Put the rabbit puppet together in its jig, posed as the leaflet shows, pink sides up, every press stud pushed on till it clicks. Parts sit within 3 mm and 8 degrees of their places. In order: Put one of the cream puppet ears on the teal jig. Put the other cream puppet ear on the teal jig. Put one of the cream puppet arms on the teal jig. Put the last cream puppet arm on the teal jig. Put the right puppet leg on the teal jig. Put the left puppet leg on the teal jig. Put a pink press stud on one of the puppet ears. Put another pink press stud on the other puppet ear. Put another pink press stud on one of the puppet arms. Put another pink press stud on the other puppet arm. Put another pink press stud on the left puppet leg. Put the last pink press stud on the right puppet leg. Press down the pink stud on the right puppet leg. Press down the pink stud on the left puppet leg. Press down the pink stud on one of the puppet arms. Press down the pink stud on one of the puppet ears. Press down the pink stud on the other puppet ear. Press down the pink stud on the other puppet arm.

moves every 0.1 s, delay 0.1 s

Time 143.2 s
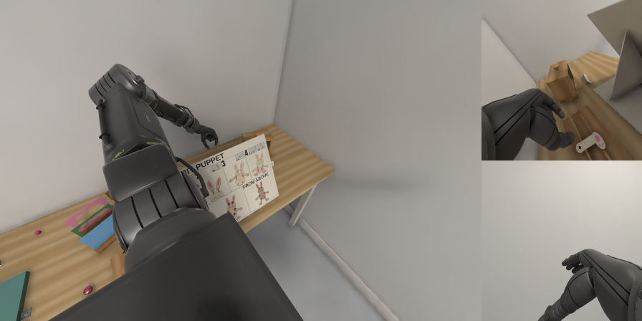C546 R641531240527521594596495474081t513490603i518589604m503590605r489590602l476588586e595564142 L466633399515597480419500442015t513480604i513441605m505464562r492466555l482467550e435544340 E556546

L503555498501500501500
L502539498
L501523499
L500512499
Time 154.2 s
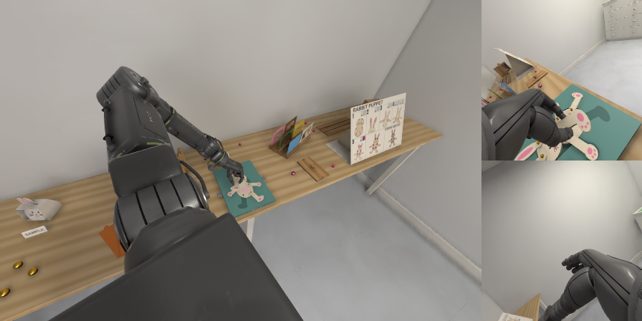C546 R640531240527521594596495473081t513490603i518589604m503590605r489590602l476588586e594564142 L497647355503597476401499486007t513474604i514447605m505462553r491464547l482465543e437544342 E556546

L513510479
L506504489
L503502494500502500500
L501500497500501500500
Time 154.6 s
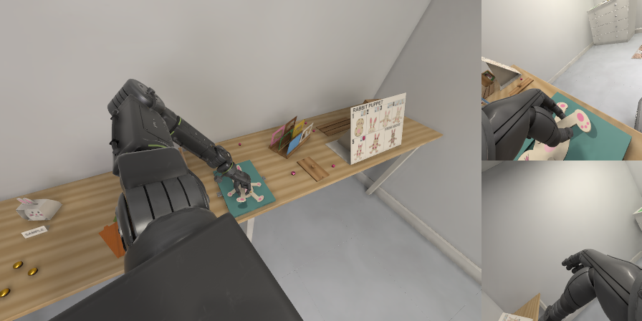C546 R640531240527521594596495474081t513490603i518589604m503590605r489590602l476588586e594564142 L502652347501597476400500495007t513474604i514447605m505462553r491464547l482465543e437550343 E556546

hold
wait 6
L499500500
hold
hold
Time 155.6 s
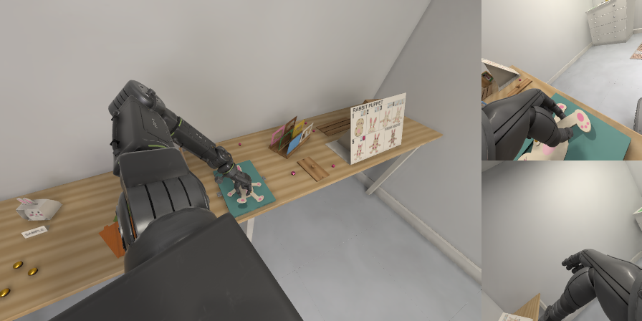C546 R640531240527521594596495474081t513490603i518589604m503590605r489590602l476588586e594564142 L503652346501597476400500496007t513474604i514447605m505462553r491464547l482465543e437551343 E556546

L499499499
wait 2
L499506499500499500500
L499512499500498500500
L499518499
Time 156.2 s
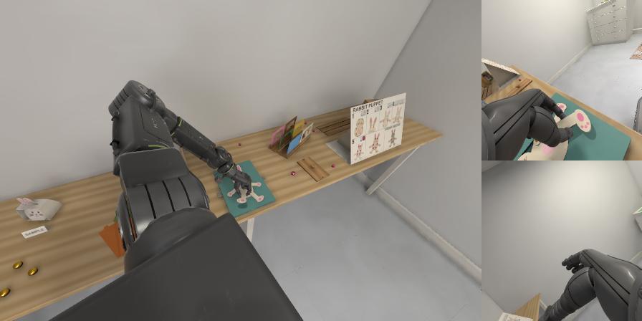C546 R640531240527521594596495474081t513490603i518589604m503590605r489590602l476588586e594564142 L503652346501597476400500496007t513474604i514447605m505462553r491464547l482465543e437551343 E556546

L499519499500498500500
L499516499500498500500
L499512499t503485495
L499507500
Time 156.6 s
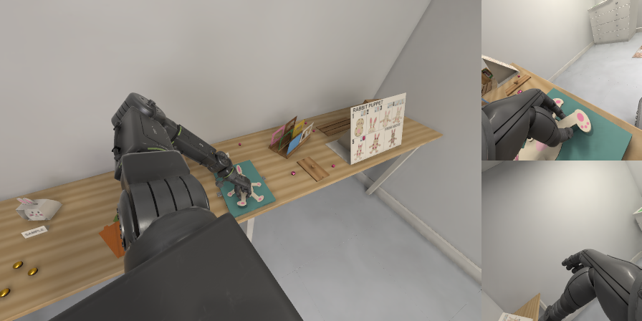C546 R640531240527521594596495474081t513490603i518589604m503590605r489590602l476588586e594564142 L503658346501597476400500494007t513474604i514447605m505462553r491464547l482465543e436558341 E556546

L500504500
hold
L501500499
L500500498
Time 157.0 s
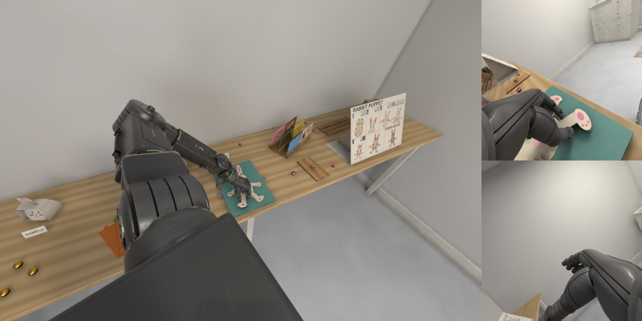C546 R640531240527521594596495474081t513490603i518589604m503590605r489590602l476588586e594564142 L503660346502597476400500493007t515474604i514447605m505462553r491464547l482465543e435561341 E556546

L499500498
L498500498
L497500499
L498500500
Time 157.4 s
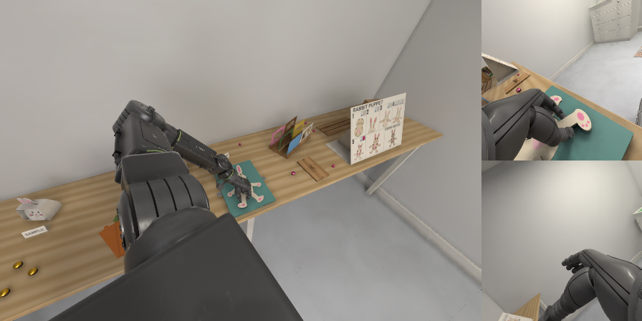C546 R640531240527521594596495474081t513490603i518589604m503590605r489590602l476588586e594564142 L503660346502597476400500493007t515474604i514447605m505462553r491464547l482465543e435562341 E556546

L499500500
L500500500
L500500499
hold
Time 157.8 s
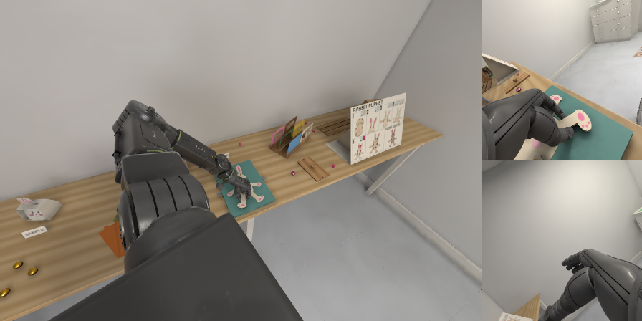C546 R640531240527521594596495474081t513490603i518589604m503590605r489590602l476588586e594564142 L503661346502597476400500493007t515474604i514447605m505462553r491464547l482465543e435562341 E556546

L499500499
hold
hold
Lt500485495
